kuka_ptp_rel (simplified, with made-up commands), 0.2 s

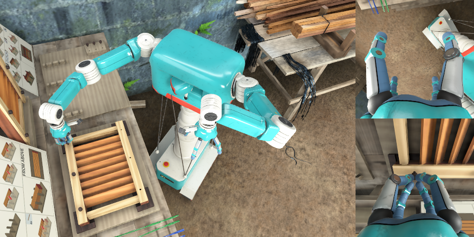R joints 76 44 -48 51 73 -101 12, 612 -344 117, -1 0 -100, 99 11 -1, 10, tips 0 -11 123, 12 0 123, 0 12 123, -11 0 123. L joints 101 64 -56 99 -66 113 -25, 415 237 343, 0 0 -100, 0 -100 0, 126, tips 0 73 123, 73 0 123, 0 -73 123, -73 0 123. Torso joints 385. Base. Camera 963 390 1253, -53 -26 -81, -51 86 6

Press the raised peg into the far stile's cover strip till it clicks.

R: PTP_REL {A1 -0.15, A2 -0.05, A3 -0.03, A4 -0.16, A5 -0.07, A6 0.22, A7 -0.16}
R: GRIP(3.9)
R: SET_thumb({thumb_x 0.0, thumb_y 1.1, thumb_z 0.3})
R: SET_index({index_x -1.1, index_y 0.0, index_z 0.0})
R: SET_middle({middle_x 0.0, middle_y -1.1, middle_z 0.0})
